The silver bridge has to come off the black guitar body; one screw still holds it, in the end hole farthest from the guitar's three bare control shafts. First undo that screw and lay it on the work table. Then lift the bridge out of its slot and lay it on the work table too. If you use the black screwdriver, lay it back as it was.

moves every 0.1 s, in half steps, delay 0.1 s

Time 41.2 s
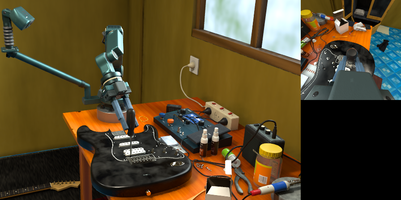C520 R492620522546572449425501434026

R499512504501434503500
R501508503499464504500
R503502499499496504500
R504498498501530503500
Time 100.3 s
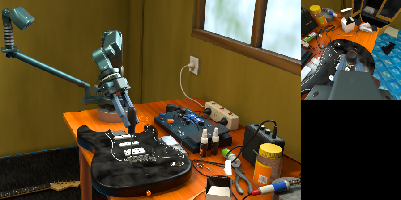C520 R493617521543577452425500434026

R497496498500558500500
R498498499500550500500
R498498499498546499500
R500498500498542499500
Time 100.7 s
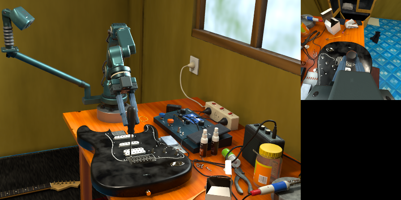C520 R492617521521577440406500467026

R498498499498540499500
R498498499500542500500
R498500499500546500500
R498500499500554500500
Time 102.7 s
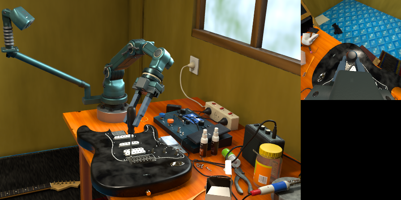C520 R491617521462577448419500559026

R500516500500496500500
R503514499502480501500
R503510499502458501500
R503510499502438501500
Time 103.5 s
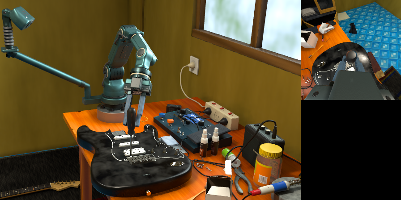C520 R492618521489576436401500517026

R503512502503442499500
R501512503503448499500
R501512503503452502500
R501512503503452502500
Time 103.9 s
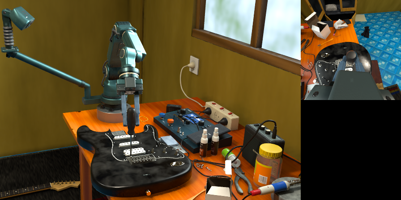C520 R492618521513576436402501481026

R503512502503450502500
R502512504503446502500
R502512504502440504500
R504512505501430503500
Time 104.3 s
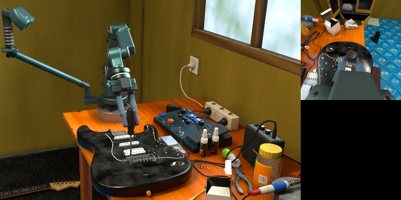C520 R492618521528576442409501458026

R504512505501420503500
R504510505501420503500
R502510504501428503500
R502508504501452503500
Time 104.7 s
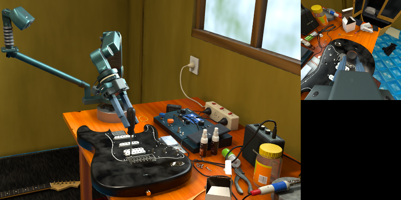C520 R493618521549576458434501425026

R502504501501484503500
R503498499501518503500
R502492497501548503500
R499490497501564503500
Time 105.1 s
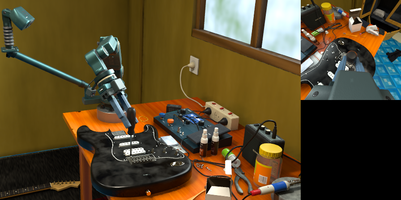C520 R493618521549577459436500423026

R497492498500572500500
R497496498500568500500
R497498498500562500500
R498496499500554500500
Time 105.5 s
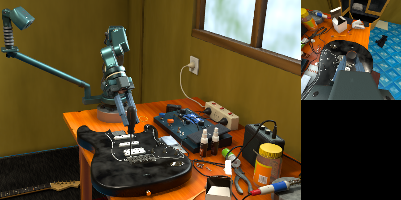C520 R493617521532577445414500449026

R498498499498550499500
R500498500498546499500
R498498499498544499500
R498498499500542500500
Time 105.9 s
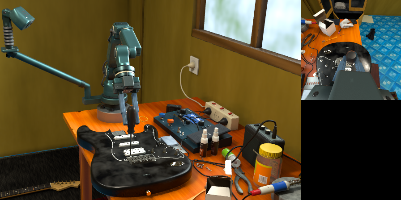C520 R492617521513577438402499478026

R498498499500544500500
R498500499500550500500
R498500499498558499500
R497500498498566499500
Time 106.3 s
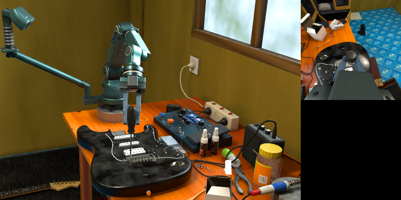C520 R492617521499577437400499501026

R496498499498574499500
R496498499498576499500
R496498499498572499500
R496500502498558499500
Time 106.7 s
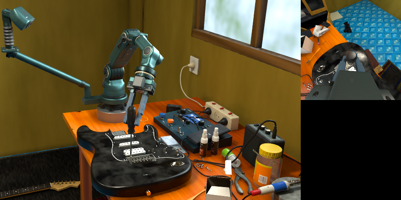C520 R491616521474577442409500540026

R498502503498536499500
R499502502500518500500
hold
hold
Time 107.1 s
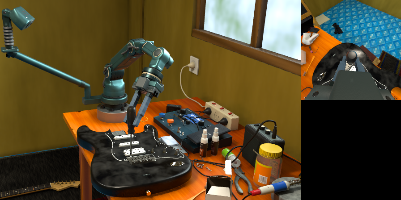C520 R491617521462577448419500559026

R500500500
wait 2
R500500500
R500502500
R500510500
R500516500500496500500
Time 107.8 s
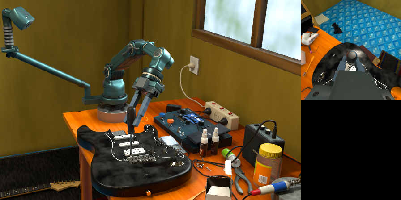C520 R491617521462577449419500559026

R501514498500480500500
R503510499500460500500
R504510501500438500500
R504510501500426500500
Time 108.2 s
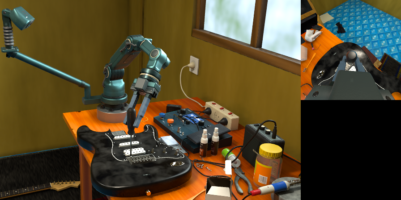C520 R491618521472577443410500544026

R503510502500422500500
R503510502503424499500
R503510502503432499500
R503510502502442501500
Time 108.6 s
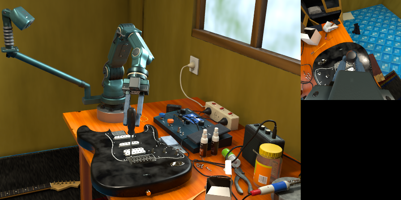C520 R492618521495577436400500508026

R502510504502450501500
R501510503502454501500
R501512503503454502500
R502512501503452502500
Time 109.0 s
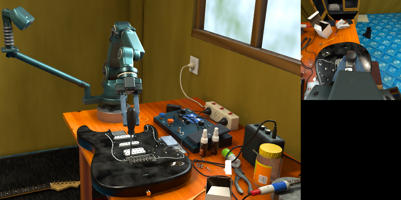C520 R492618521516576437403501477026

R503512502502448504500
R502512504502444504500
R502510504501436503500
R502510504501428503500
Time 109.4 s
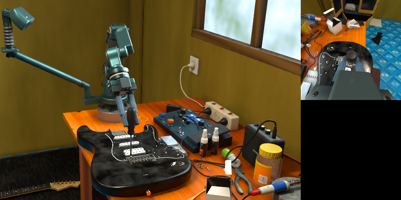C520 R493618521533576445414501449026

R504510505501424503500
R504510505501426503500
R502506504501452503500
R502502501501488503500
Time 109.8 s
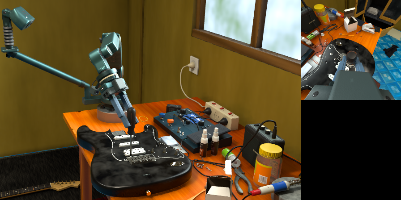C520 R493618521551577461439501421026

R501496498501528503500
R499490497501558503500
R498490496502572501500
R497492498500574500500
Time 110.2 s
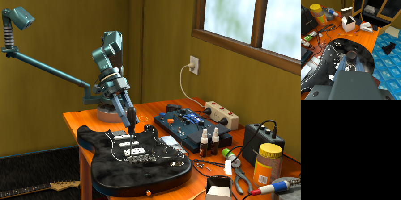C520 R493617521539578451422500437026

R498496499500566500500
R498498499498558499500
R498498499498552499500
R498498499498548499500
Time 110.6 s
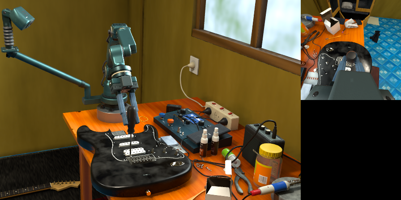C520 R492616521522577441406500465026

R498498499500548500500
R498498499500548500500
R498500499500554500500
R497500498498562499500
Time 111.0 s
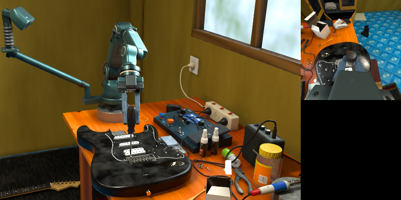C520 R492616521503578437400499495026

R496500499498572499500
R494496498498580499500
R496498499498578499500
R496498499497572501500
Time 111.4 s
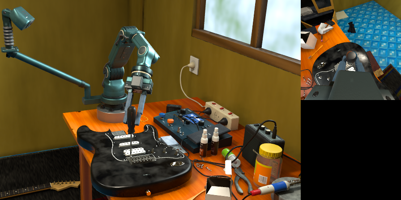C520 R492616521480577440405499531026

R497500501497558501500
R499502502
hold
R499500502500504500500
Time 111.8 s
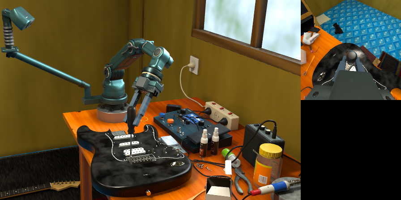C520 R491616521463577448419500558026

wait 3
R500502500
R500504500
R500510500
R500516500500498500500
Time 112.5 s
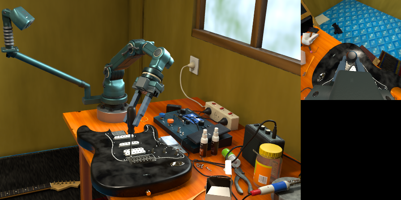C520 R491617521462577448419500559026

R501514498500480500500
R503510499500460500500
R503510499500438500500
R504510501500426500500
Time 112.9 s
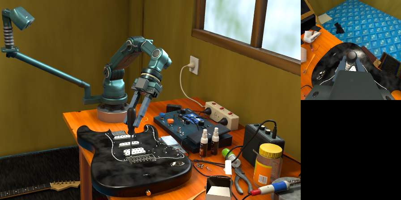C520 R491617521469577444412500548026

R504510501503424499500
R504512501503426499500
R503512502503434499500
R503512502502440501500
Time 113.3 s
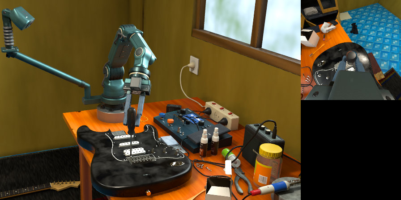C520 R492617521495577436400500508026

R502512504502448501500
R502512501502452501500
R501512503502454501500
R502512501503452502500
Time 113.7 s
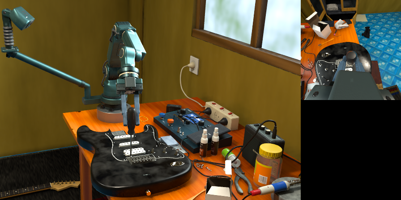C520 R492617521512576436402500482026

R503512502503450502500
R503512502502444504500
R504512505501434503500
R504510505501426503500
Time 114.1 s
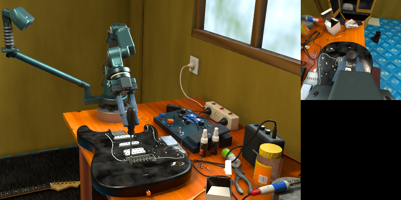C520 R493617521530577443412501453026

R504510505501424503500
R504510505501428503500
R502506504501454503500
R502502501501488503500
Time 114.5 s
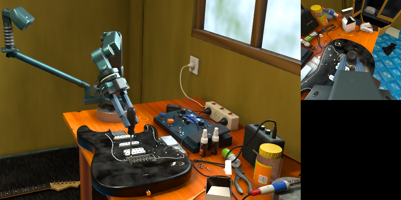C520 R493617521548577457433501426026

R501496498501528503500
R499492497501558503500
R498490496500572500500
R497492498500574500500
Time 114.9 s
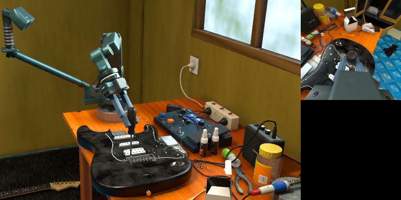C520 R493617521545577455429500429026

R497496498500566500500
R498498499500558500500
R498498499498552499500
R498498499498548499500
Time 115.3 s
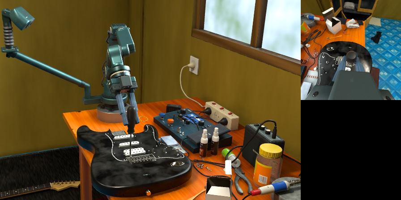C520 R492616521522578441406500465026

R498498499498548499500
R498498499498548499500
R498498499500554500500
R497498501500562500500
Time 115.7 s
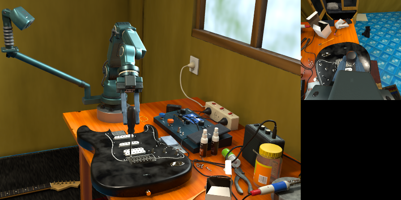C520 R492616521505577437400500491026

R496498499500572500500
R494498498498580499500
R494498498498578499500
R496500499497572501500
